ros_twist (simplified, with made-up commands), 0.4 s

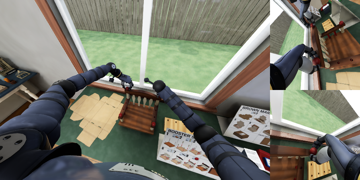R 607 -59 298, 0 0 -100, 89 -46 0, 26, tips 16 26 124, 24 67 125, 6 67 125, -11 43 56, -22 42 51. L 613 213 297, 0 0 -100, -22 97 0, 26, tips 13 -25 125, 24 -67 125, 5 -67 126, -10 -43 56, -22 -42 51. Base. Head 14 49. Camera 126 20 877, 63 16 -76, 25 -97 0

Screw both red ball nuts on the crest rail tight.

right_twist: {linear: {x: 0.000, y: 0.000, z: 0.000}, angular: {x: -0.01, y: 0.00, z: 1.53}}
right_gripper: {position: 0.030}
right_thumb: {thumb_x: -0.001, thumb_y: -0.003, thumb_z: 0.000}
right_index: {index_x: 0.000, index_y: 0.000, index_z: 0.000}
right_middle: {middle_x: 0.000, middle_y: 0.000, middle_z: 0.000}
right_ring: {ring_x: 0.000, ring_y: -0.004, ring_z: 0.006}
right_little: {little_x: -0.001, little_y: -0.001, little_z: 0.004}
left_twist: {linear: {x: -0.001, y: -0.002, z: 0.000}, angular: {x: 0.00, y: 0.00, z: 1.42}}
left_gripper: {position: 0.032}
left_thumb: {thumb_x: 0.001, thumb_y: 0.003, thumb_z: 0.000}
left_index: {index_x: 0.000, index_y: -0.003, index_z: 0.001}
left_middle: {middle_x: 0.001, middle_y: -0.005, middle_z: 0.000}
left_ring: {ring_x: 0.000, ring_y: 0.001, ring_z: 0.003}
left_little: {little_x: -0.001, little_y: 0.004, little_z: 0.007}
cmd_vel: {linear: {x: 0.000, y: 0.000}, angular: {z: 0.000}}
head: {pan: 0.00, tilt: 0.00}
